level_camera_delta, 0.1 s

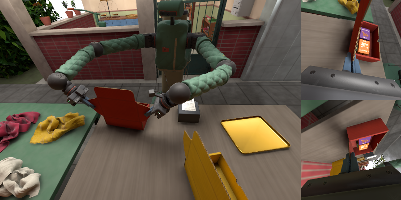R -342 483 560, 69 71 -15, 25 -4 97, 2. L -44 483 484, -68 71 20, 24 -4 97, 2. Base. Camera 635, -4 63 77, 100 6 0

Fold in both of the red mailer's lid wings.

R502499504500510500498 L500500504500490500499 B500500500
